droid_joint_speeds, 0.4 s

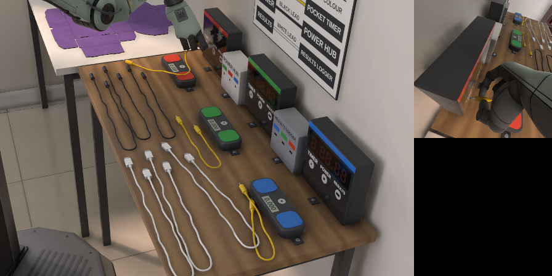R joints -71 43 54 -29 -100 136, 408 603 836, 18 37 -91, 48 -84 -24, 0, tips 20 42 128, 30 66 131, 8 54 76, -14 52 67. Torso joints 617. Base. Camera 747 -1124 1702, -14 81 -57, 98 19 4

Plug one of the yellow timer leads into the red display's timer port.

[0.00, -0.01, 0.02, 0.00, -0.01, 0.00, 1.00, 0.007, 0.027, -0.019, 0.007, -0.026, -0.023, 0.000, 0.000, 0.000, 0.000, 0.000, 0.000, 0.000, 0.000, 0.000, 0.000]
